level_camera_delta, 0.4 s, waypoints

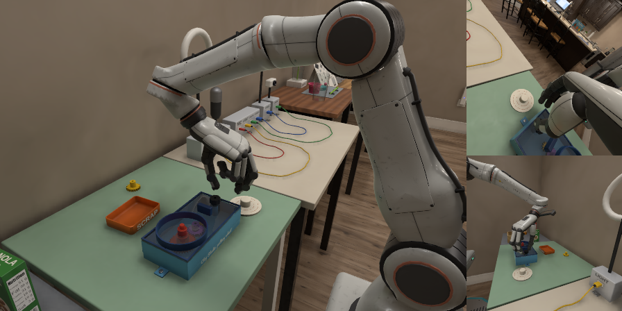R 0 422 705, 1 100 1, 100 -1 -8, 39, tips 21 36 177, 34 96 178, 9 96 178, -14 57 94, -31 56 84. Camera 527, 2 43 90, 100 -4 0

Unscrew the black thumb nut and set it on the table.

R467497470498517499501t500498500i500500500m500500500r500500500l500500499
